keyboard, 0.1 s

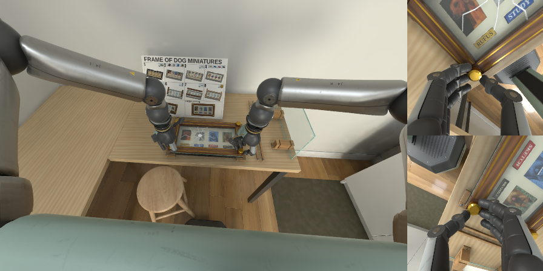R 176 589 346, -3 100 2, -49 -3 87, 17, tips 0 -18 145, 23 15 146, 0 16 146, -23 17 146. L -152 589 354, -2 100 1, 66 3 -75, 17, tips 0 17 144, 23 -16 145, 0 -18 147, -23 -14 146. Base. Head 4 54. Camera 646, 0 82 58, 100 0 0

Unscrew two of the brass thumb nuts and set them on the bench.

R> a2 w2 q12 x15 thumb 0 2 -1 index 0 -1 0 L> d1 s1 q12 x16 thumb 0 1 0 ring 0 -1 0
